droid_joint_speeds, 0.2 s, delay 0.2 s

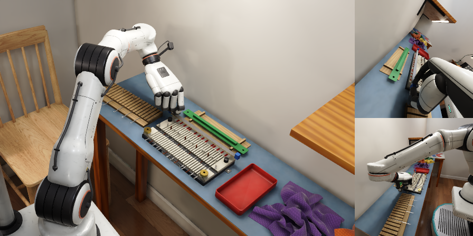R joints -37 36 75 -77 123 90, 587 214 39, -1 -14 -99, -5 -99 14, 0, tips 24 51 154, 26 81 156, 9 64 89, -14 60 80, -31 59 72. Torso joints 339. Base. Camera -182 -648 936, 53 57 -62, 77 -63 8

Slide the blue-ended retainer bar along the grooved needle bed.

[0.01, 0.00, 0.06, 0.09, -0.12, 0.11, 1.00, 0.000, 0.000, 0.000, 0.000, 0.000, 0.000, 0.000, 0.000, 0.000, 0.000, 0.000, 0.000, 0.000, 0.000, 0.000, 0.000, 0.000, 0.000, 0.00]
